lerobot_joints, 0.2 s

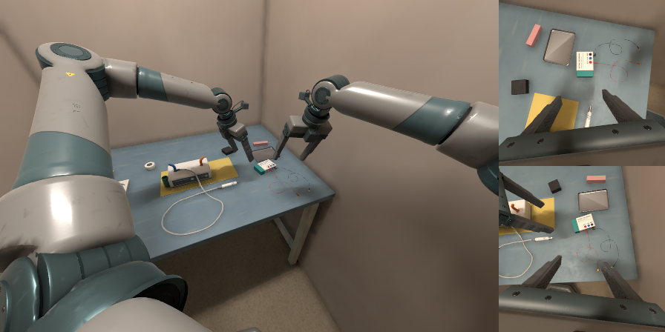R joints 102 -2 -89 73 99 -73 34, 637 212 199, 12 32 -94, 68 -71 -15, 100. L joints -43 122 32 105 106 -51 18, 628 424 137, 30 -13 -94, -26 -97 5, 100. Torso joints 613. Camera 128 51 551, 65 44 -61, 56 -83 0
{"right_j1.pos": 102.0, "right_j2.pos": -2.1, "right_j3.pos": -89.4, "right_j4.pos": 73.4, "right_j5.pos": 98.7, "right_j6.pos": -73.4, "right_j7.pos": 33.9, "right_grip.pos": 78, "left_j1.pos": -42.8, "left_j2.pos": 122.0, "left_j3.pos": 32.1, "left_j4.pos": 104.6, "left_j5.pos": 105.8, "left_j6.pos": -51.5, "left_j7.pos": 18.5, "left_grip.pos": 78, "t1.pos": 612.9}

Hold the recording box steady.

{"right_j1.pos": 96.3, "right_j2.pos": -6.4, "right_j3.pos": -90.4, "right_j4.pos": 63.4, "right_j5.pos": 94.8, "right_j6.pos": -66.1, "right_j7.pos": 17.9, "right_grip.pos": 78, "left_j1.pos": -46.2, "left_j2.pos": 122.3, "left_j3.pos": 32.7, "left_j4.pos": 105.4, "left_j5.pos": 101.0, "left_j6.pos": -43.9, "left_j7.pos": 19.0, "left_grip.pos": 78, "t1.pos": 612.2}
